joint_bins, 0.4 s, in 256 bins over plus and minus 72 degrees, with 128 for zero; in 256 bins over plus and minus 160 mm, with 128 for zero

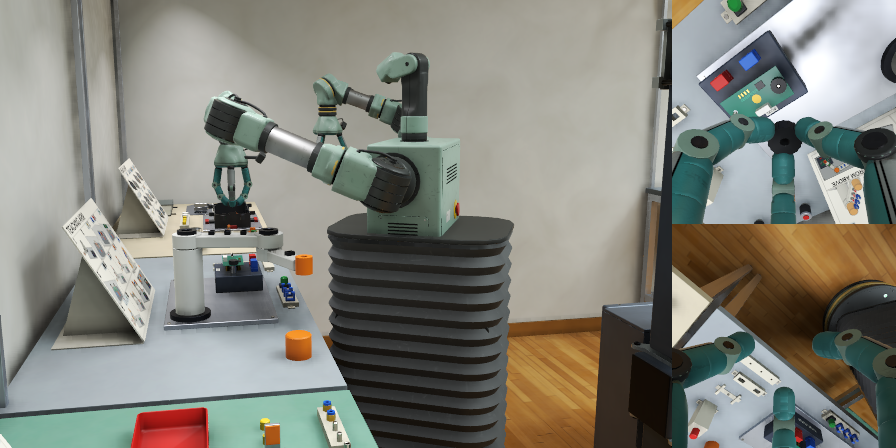R joints 138 68 -117 82 -131 142 4, 422 -519 298, 0 1 -100, -69 72 1, 49, tips 0 -33 147, 28 16 146, -28 16 147. L joints 112 11 -96 81 -105 113 147, 506 8 244, -1 1 -100, -42 91 1, 19, tips 0 18 146, 15 -8 146, -15 -9 146. Torso joints 334. Base. Camera -338 1688 522, 31 -93 -18, -95 -31 -1

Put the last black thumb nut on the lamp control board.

128 128 128 128 128 128 128 88 128 128 128 128 128 128 128 128 128 112 109 123 101 123 117 129 8 128 128 128 128 128 128 127 128 129 128 128 128 128
